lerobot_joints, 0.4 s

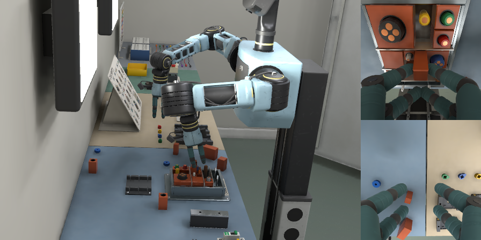R joints 109 80 -122 124 -95 77 -47, 379 -322 1051, 0 0 -100, 0 -100 0, 37, tips 19 -27 131, 19 27 131, -19 27 131, -19 -27 131. L joints 88 12 -114 115 -86 66 9, 237 -11 982, -27 0 -96, -1 -100 0, 13, tips 19 14 131, 19 -15 131, -19 -5 127, -19 6 127. Torso joints 844. Base. Camera 436 1490 1722, -8 -93 -36, -100 6 6
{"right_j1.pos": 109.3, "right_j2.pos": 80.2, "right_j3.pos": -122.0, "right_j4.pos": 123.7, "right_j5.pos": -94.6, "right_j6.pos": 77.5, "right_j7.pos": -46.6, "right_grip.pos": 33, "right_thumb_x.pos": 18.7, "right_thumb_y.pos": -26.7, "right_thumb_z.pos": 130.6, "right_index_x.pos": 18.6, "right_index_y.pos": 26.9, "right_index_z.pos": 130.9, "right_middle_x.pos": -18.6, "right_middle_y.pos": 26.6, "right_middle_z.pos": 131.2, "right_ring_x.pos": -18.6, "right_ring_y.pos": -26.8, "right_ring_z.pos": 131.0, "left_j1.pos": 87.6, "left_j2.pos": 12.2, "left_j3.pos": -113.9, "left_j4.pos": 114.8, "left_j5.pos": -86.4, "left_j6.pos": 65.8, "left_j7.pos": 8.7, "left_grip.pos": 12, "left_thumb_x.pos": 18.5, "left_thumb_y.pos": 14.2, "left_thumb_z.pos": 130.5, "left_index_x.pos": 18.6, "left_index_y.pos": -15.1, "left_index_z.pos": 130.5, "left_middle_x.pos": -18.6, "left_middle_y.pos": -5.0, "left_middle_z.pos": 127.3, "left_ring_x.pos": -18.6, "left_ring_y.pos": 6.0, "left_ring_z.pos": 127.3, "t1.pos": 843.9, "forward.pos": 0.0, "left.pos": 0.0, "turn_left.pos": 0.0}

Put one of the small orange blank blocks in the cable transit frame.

{"right_j1.pos": 109.3, "right_j2.pos": 80.2, "right_j3.pos": -122.0, "right_j4.pos": 123.7, "right_j5.pos": -94.6, "right_j6.pos": 77.5, "right_j7.pos": -46.6, "right_grip.pos": 33, "right_thumb_x.pos": 18.7, "right_thumb_y.pos": -26.9, "right_thumb_z.pos": 130.6, "right_index_x.pos": 18.6, "right_index_y.pos": 27.0, "right_index_z.pos": 131.0, "right_middle_x.pos": -18.6, "right_middle_y.pos": 25.9, "right_middle_z.pos": 130.6, "right_ring_x.pos": -18.6, "right_ring_y.pos": -27.0, "right_ring_z.pos": 130.4, "left_j1.pos": 86.6, "left_j2.pos": 11.8, "left_j3.pos": -115.0, "left_j4.pos": 113.8, "left_j5.pos": -87.6, "left_j6.pos": 64.9, "left_j7.pos": 8.5, "left_grip.pos": 0, "left_thumb_x.pos": 18.5, "left_thumb_y.pos": -1.3, "left_thumb_z.pos": 124.3, "left_index_x.pos": 18.6, "left_index_y.pos": 8.0, "left_index_z.pos": 119.5, "left_middle_x.pos": -18.6, "left_middle_y.pos": 7.9, "left_middle_z.pos": 120.3, "left_ring_x.pos": -18.6, "left_ring_y.pos": -5.8, "left_ring_z.pos": 120.1, "t1.pos": 843.9, "forward.pos": 0.0, "left.pos": 0.0, "turn_left.pos": 0.0}
